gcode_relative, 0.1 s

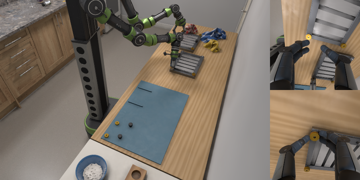R 550 105 906, 0 1 -100, -9 100 1, 24, tips 0 -22 145, 12 19 146, -12 19 146. L 542 477 997, 0 -1 -100, 100 -4 0, 30, tips 0 24 145, 12 -23 146, -12 -23 147. Base. Camera 609 -1237 1904, -19 69 -69, 96 27 0

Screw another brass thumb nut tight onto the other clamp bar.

T1 G91 G1 X-0.1 Y-0.4 Z0.1 A-0.2 B0.1 C12.3 S27.2
T1 M100 (index) 0.0 2.3 0.0
T1 M100 (middle) 0.0 2.3 0.0
T2 G91 G1 X-0.4 Y-0.2 Z0.3 A0.0 B0.0 C0.0 S29.8
